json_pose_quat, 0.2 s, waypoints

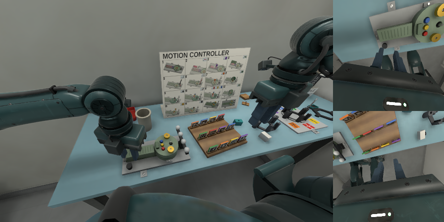R 251 -369 174, -1 -1 -100, -10 -99 1, 28. L 316 21 90, 0 1 -100, -51 -86 -1, 28. Base. Head -19 40. Camera 109 -27 414, 72 -25 -64, -32 -95 0
{"right": {"position": [0.251, -0.369, 0.174], "rotation": [0.003, 0.999, -0.050, -0.004], "gripper": 0.028}, "left": {"position": [0.316, 0.021, 0.090], "rotation": [0.003, -0.964, 0.264, 0.001], "gripper": 0.028}, "base": [0.000, 0.000, 0.000], "head": [-0.329, 0.700]}

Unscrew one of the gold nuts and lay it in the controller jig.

{"left": {"position": [0.315, 0.005, 0.095], "rotation": [0.003, -0.880, 0.475, 0.000]}}
